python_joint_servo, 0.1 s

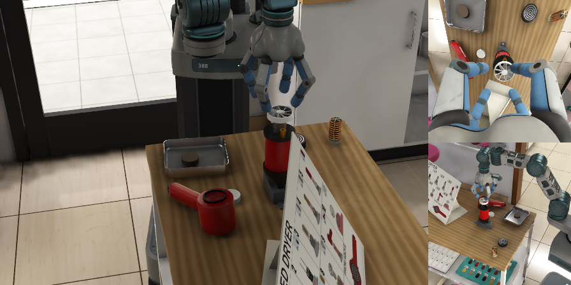R joints 3 -24 28 69 2 83 -42, 641 150 253, 0 0 -100, 47 88 0, 67, tips 0 -43 157, 43 0 157, 0 43 157, -43 0 157. Torso joints 587. Base. Camera 1844 56 901, -84 -2 -53, -1 100 -3
arm.servo_j([0.047, -0.415, 0.493, 1.198, 0.027, 1.450, -0.736])
arm.gripper.move(0.067)
arm.move_thumb(0.000, -0.043, 0.157)
arm.move_index(0.043, 0.000, 0.157)
arm.move_middle(0.000, 0.043, 0.157)
arm.move_ring(-0.043, 0.000, 0.157)
torso.move(0.587)
base.move(0.000, 0.000, 0.000)

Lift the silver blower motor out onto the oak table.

arm.servo_j([0.050, -0.443, 0.491, 1.303, 0.015, 1.348, -0.656])
arm.gripper.move(0.061)
arm.move_thumb(0.000, -0.038, 0.157)
arm.move_index(0.038, 0.000, 0.157)
arm.move_middle(0.000, 0.039, 0.157)
arm.move_ring(-0.039, 0.000, 0.157)
